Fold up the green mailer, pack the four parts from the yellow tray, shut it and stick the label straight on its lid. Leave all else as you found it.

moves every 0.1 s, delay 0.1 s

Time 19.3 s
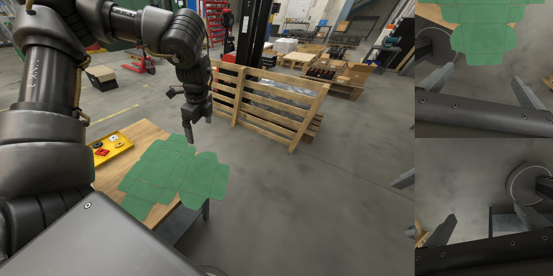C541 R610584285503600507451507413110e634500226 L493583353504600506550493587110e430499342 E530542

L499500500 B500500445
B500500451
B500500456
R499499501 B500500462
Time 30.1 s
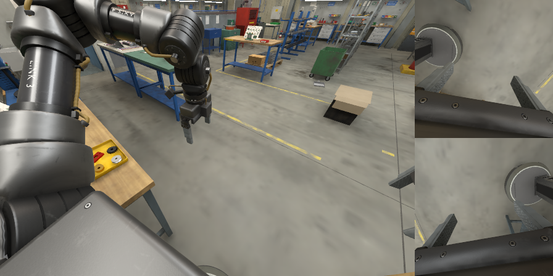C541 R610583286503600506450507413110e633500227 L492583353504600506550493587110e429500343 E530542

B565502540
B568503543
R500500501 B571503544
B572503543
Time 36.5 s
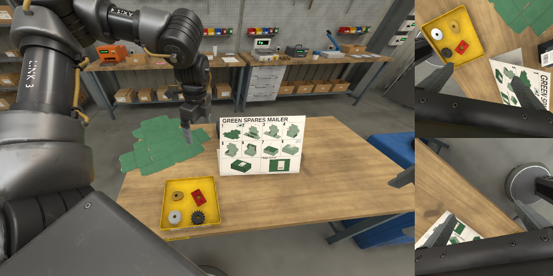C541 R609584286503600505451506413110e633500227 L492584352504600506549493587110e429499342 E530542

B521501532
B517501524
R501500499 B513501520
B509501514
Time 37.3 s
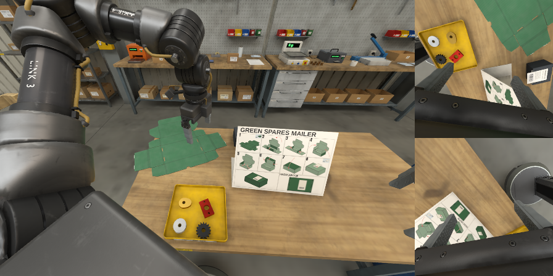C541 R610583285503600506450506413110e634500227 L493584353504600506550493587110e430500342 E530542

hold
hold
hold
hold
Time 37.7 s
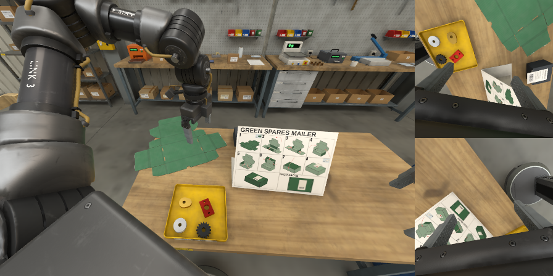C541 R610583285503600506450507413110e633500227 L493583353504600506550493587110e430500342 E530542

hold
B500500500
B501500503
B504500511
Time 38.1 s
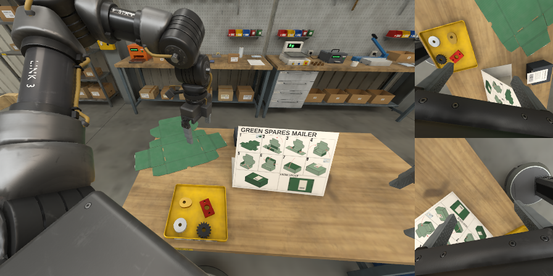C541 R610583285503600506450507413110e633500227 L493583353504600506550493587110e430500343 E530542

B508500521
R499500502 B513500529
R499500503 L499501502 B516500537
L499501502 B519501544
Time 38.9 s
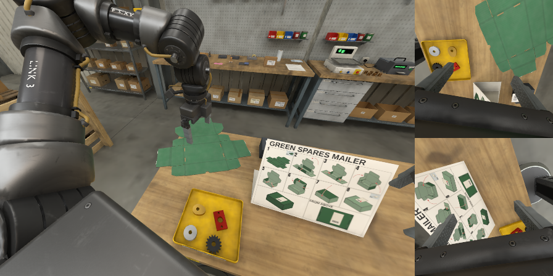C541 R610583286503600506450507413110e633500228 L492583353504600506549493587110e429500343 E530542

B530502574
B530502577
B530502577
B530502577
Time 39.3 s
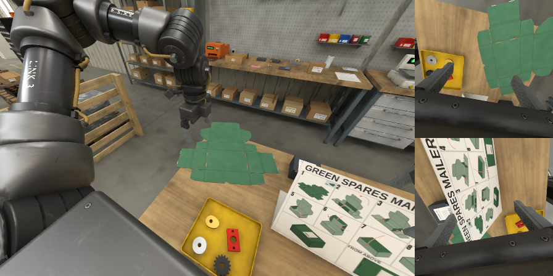C541 R609584286503600506451506413110e633500227 L492584352504600506549493587110e429500342 E530542

B530502575
B529502572
B527501568
B524501561
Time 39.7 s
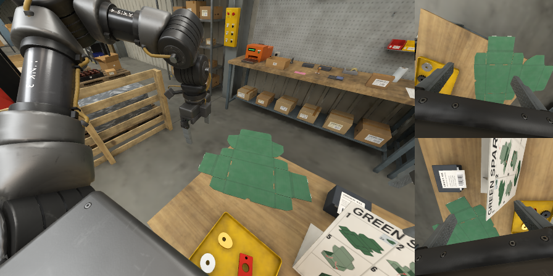C541 R610583286503600506450507413110e633500227 L492584353504600506549493587110e429500342 E530542

L500499499 B522501557
B519501551
B515501542
B512501533
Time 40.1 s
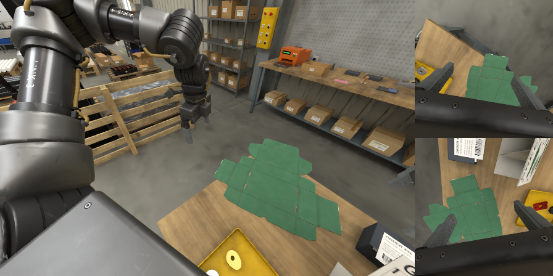C541 R610583286503600506450506413110e633500227 L492584353504600506550493587110e429500342 E530542

L501499498 B508500524
R500499497 B504500513
R501499496 L502499498
hold
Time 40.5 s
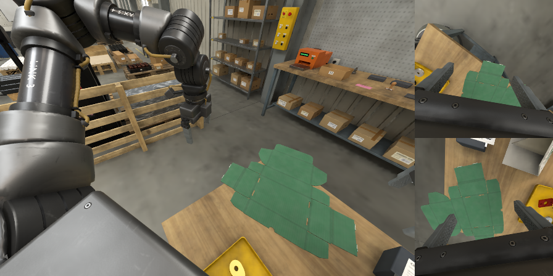C541 R610583286503600505450506413110e633500227 L492584352504600506550493587110e430500342 E530542

hold
hold
hold
hold
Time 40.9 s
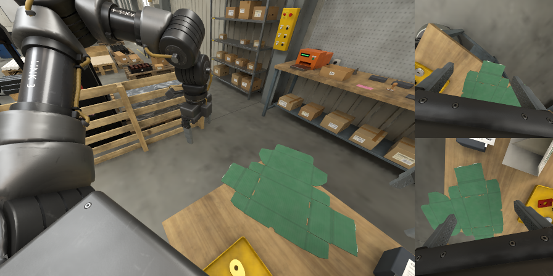C541 R610583285503600506450507413110e633500227 L493583353504600506550493587110e430500343 E530542

hold
hold
E498501
E482507
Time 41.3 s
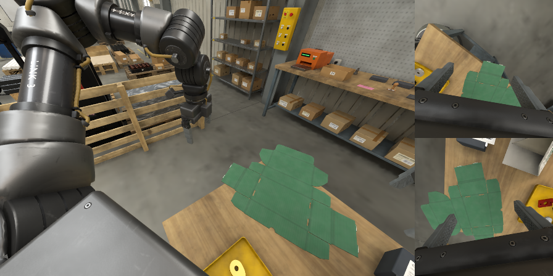C541 R610583285503600506450507413110e634500227 L493584353504600506550493587110e430500343 E530542

E453518
E420530
E396539
E391541
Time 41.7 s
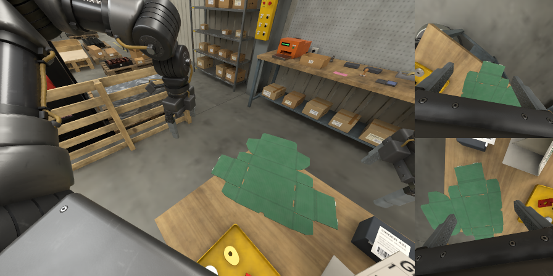C545 R600582302502600506465507407110e632499248 L474582351503600506535493593110e413498331 E521545

E406535
E438523
hold
hold
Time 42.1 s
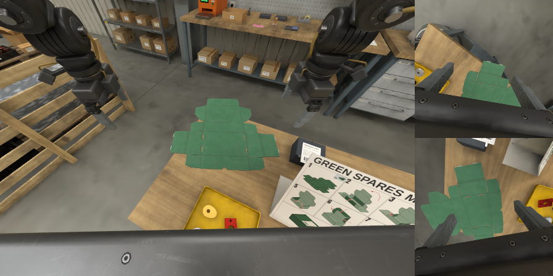C553 R562579339500600507505507400110e614496302 L427579332500600507495493600110e380496290 E497554

hold
hold
hold
hold
R498517511500500500486 L512517514501500500486
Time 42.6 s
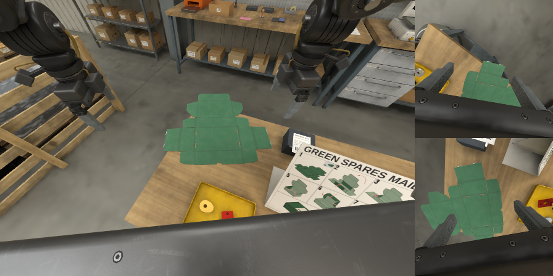C554 R558579341499600507509507401110e611496307 L423579329500600507491493599110e378495285 E495555

R496535523500501500473 L525535528503501501473
R495547532 L533546537503501501500
R496548534500501500463 L534546540504501501461
R495546531e483526525 L533545538504501500500e534526539
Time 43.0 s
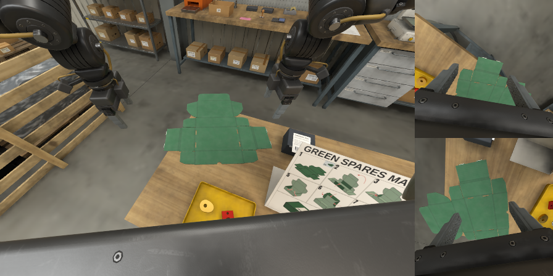C554 R556592350499600506508506401085e608503314 L433592340499599510492490599086e385501296 E495555

R495544528501501500478e482526523 L532544534505502500476e535527536
R494543528 L531544533505502500500e536530533
R494545529501502500486 L533545535505501500486
R495546531 L533545538504501500500
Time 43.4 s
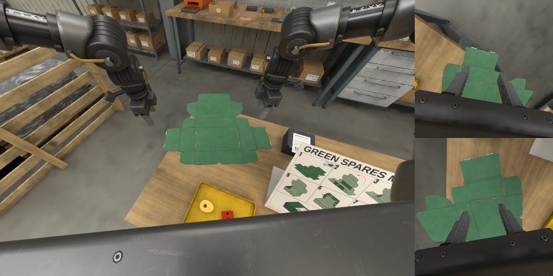C554 R554610362500600506507506400048e601514325 L445610354499599515494485599047e399512312 E495555

R495546532501501500486 L533546538504501501486
R495545531501501499500 L533546537505501501500
R494544530501501499486e479541516 L533545535505501501486
R494544529501501500500e478542514 L532543535505501500500
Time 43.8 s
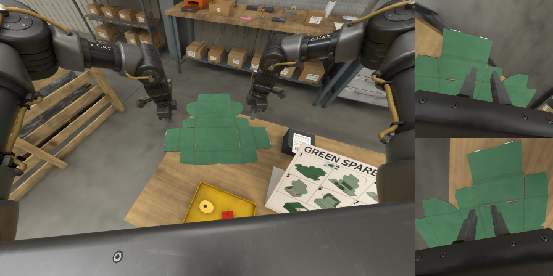C554 R552629374501600506505506400021e592527331 L458628368498598520495480598020e415527321 E495555

R494545530501501500486 L532544536505502500487
R495545531501501500500e472544510 L533545537505502500500
R495543529e470545508 L531542535505501501500
R497528518501501500500 L520526522e532536499
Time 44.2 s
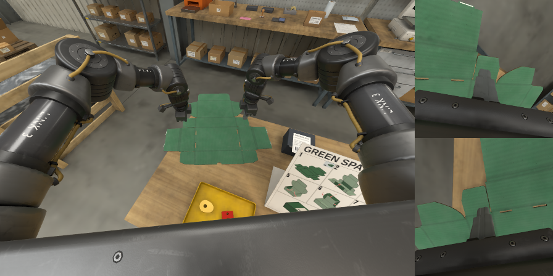C554 R550647386501600506504506400000e581545337 L471646383498597525497475597000e433544326 E495555

L509510508e512518499
Le500504500
R498497499
L500500500
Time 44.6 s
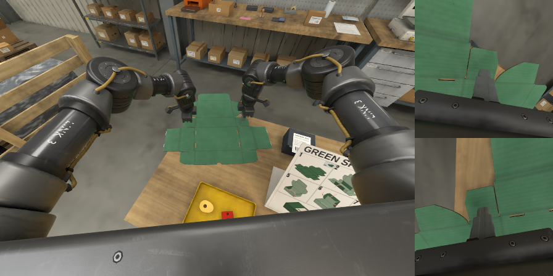C554 R549651389501600507503507400000e576552338 L474651387497596527497473596000e442554326 E495555

hold
hold
hold
hold
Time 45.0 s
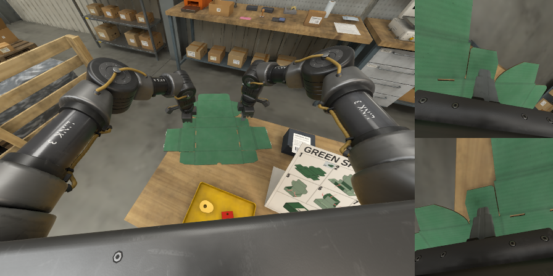C554 R549652389501600507503507400000e576552337 L474651387497596527497473596000e442554326 E495555

R499498499 L499498499
hold
hold
hold
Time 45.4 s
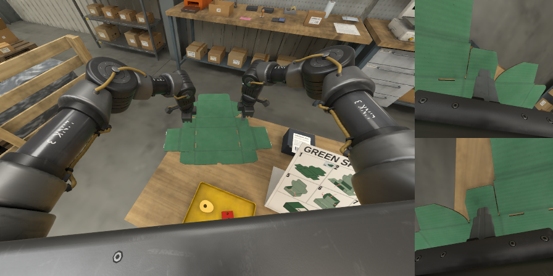C554 R549651389501600507503507400000e576552338 L474651387497596528497472596000e442553326 E495555

hold
R501510500 L500511500
R501520500 L501521500
R501523500 L501522500
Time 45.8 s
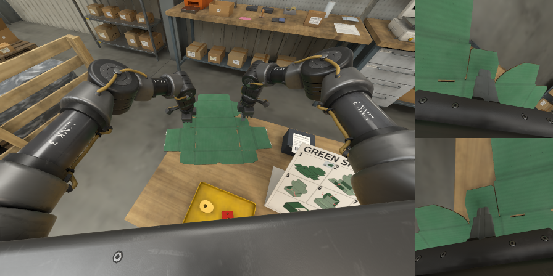C554 R549654390501600507503507400000e576553338 L474653387497596527497473596000e442555326 E495555

R500515501 L500515499e499515498
R500507500500497500500 L501507492500497500500
R501504499500494500500 L503503483500494500500
R501504499500492500500 L505504478500492500500
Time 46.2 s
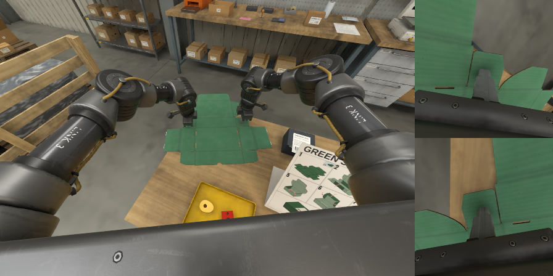C554 R549658390501600507506507400000e575557338 L475658386496596528495472596000e443560326 E495555

R502504500499492500500e503504498 L506504478499492500500
R503504500499491500500e503505499 L507504477498492500500
R503504499500491499500 L507504476498492500500
R503504499500492499500 L507504476499492500500
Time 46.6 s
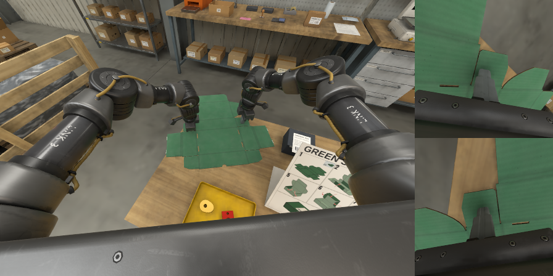C554 R550658390500600507517507402000e576558338 L477657377493596528484471595000e440559326 E495555

R503504499500492500500 L506504477499492499500
R503504500500492500500 L506504477499492499500
R505503501500492500500 L504502477498493500500
R513494503 L494493480
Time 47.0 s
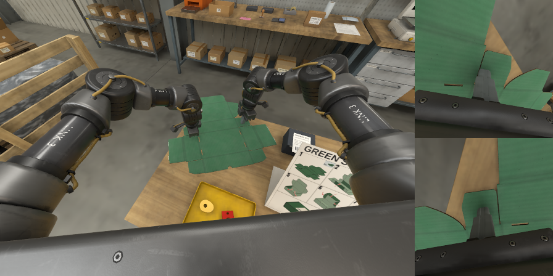C554 R550658389499600507528507404000e577557338 L479657369491596527473471592000e439559326 E495555

R523484507 L481484487498498500500
R533480511e519491497 L468480490e466479502
R536483512 L463484487
R526492507 L473491490500500500500
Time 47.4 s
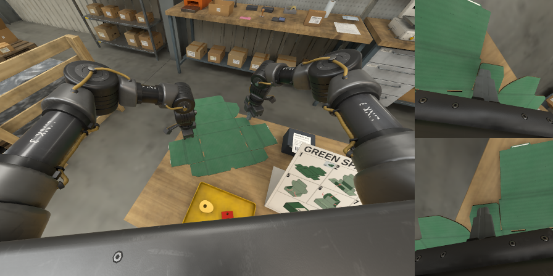C554 R560652392499600507531507405000e581554337 L470652362490596526471473592000e430555326 E495555

L489497496
hold
hold
hold
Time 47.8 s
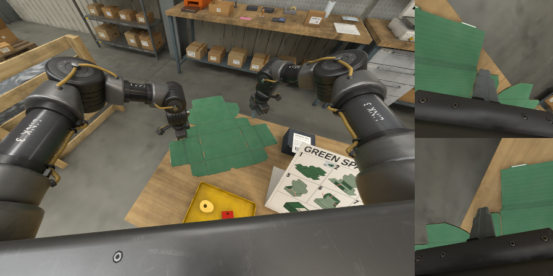C554 R565651393499600507531507405000e584554336 L466651361490596526471473592000e423553326 E495555

hold
hold
R499500500
hold
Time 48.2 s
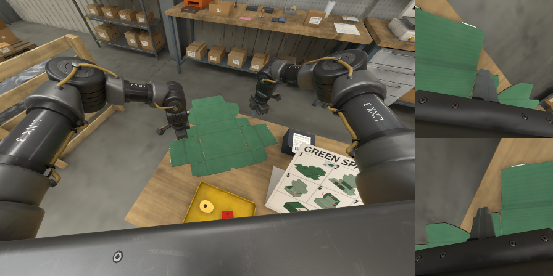C554 R565651394499600507531507405000e584554336 L466651361490596526471473592000e424553326 E495555

hold
hold
R499507498500502500500 L496501508489502498500
R498515496500505500500 L493504516479505495500
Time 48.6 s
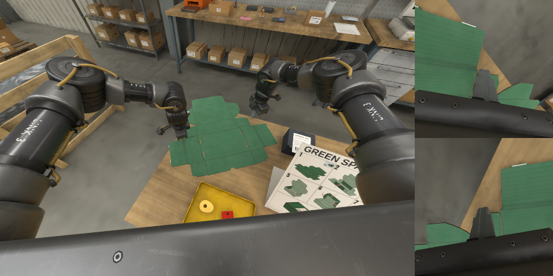C554 R564651394499600507531507405000e584554336 L466651361490596525471474592000e424553326 E495555

R498517497500505500500 L495512519479505493500
R498513499500504500500 L499520513486503495500
R499509500 L500519506493502498500
R500506499 L500511501
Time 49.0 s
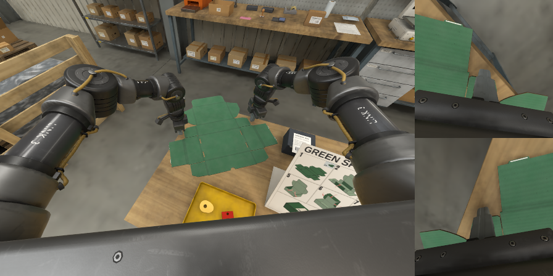C554 R564657392500600507525507403000e583558336 L464656367498600500475499597000e429557325 E495555

R500504499 L500507499
R499504499 L500506500
R499504499
L500503501
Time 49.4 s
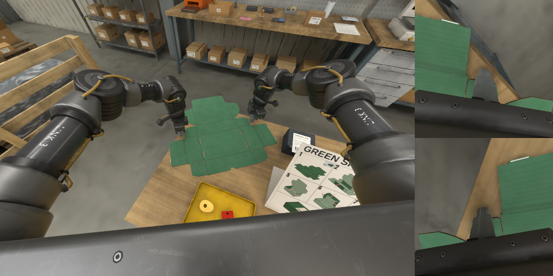C554 R564659393500600508524507403000e582559337 L464659367498600499476500597000e432560326 E495555

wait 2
R496503499 L503503501
R494502498 L505502502
R492502497 L507502502
R492502498 L508502502
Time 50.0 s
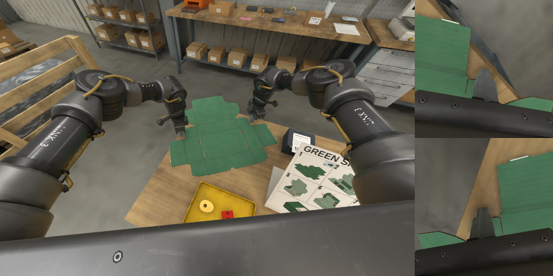C554 R563659393500600508524507403000e582559337 L465659368498600499476500597000e432560326 E495555

R492502499 L508502502
R492502499 L508501502
L510500502
L510497503
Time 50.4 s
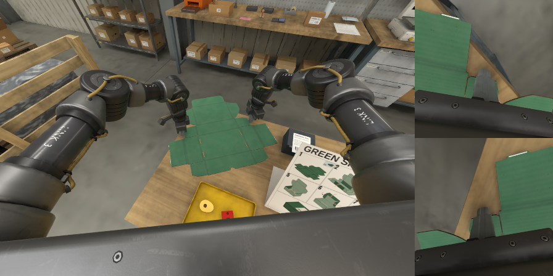C554 R562659392501600508524507403000e582559337 L465659368496600499476500597000e435561326 E495555

L511493503
L512489502
L514484502501500497500
L516481503
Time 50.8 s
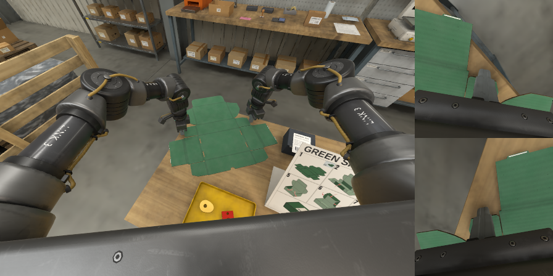C554 R563658392502600508524507403000e582559337 L466657368495600499475500597000e436559326 E495555

R492502498 L520478504
R494502499 L523477505
R495502499 L527479506
R499502500 L523482505501500499500
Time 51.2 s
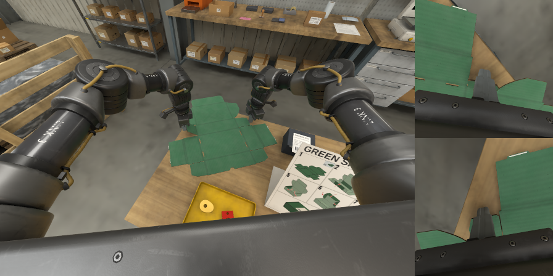C554 R562659392501600508524507403000e582559337 L471648369497600499475500597000e438554327 E495555

R500502500 L519486505505500500500
L516491504509500500500
L520495505512500500500e500492501
L526497507513500500500
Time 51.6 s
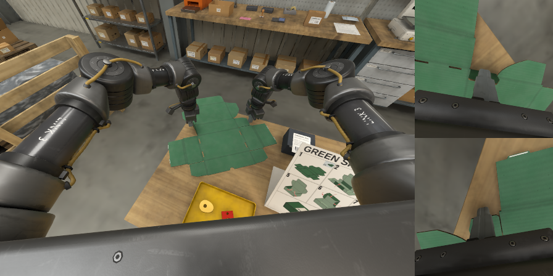C554 R561659392500600507525507403000e582559336 L479642371497600505475494597000e441551326 E495555

L530502508513500500500
L530509507513500500500
L525515506513500501500
L521519505512500501500
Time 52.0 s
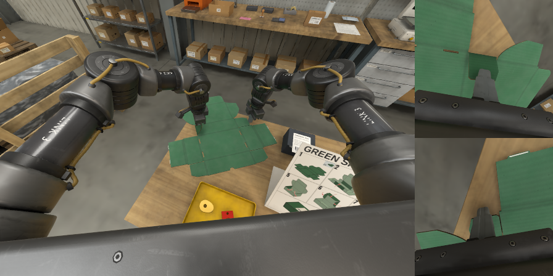C554 R561659392500600507525507403000e582559337 L490643374497597523475477594000e446551326 E495555

L516522504512500501500
L512522503511499500500
L508519501509499500500
L504514501506500500500
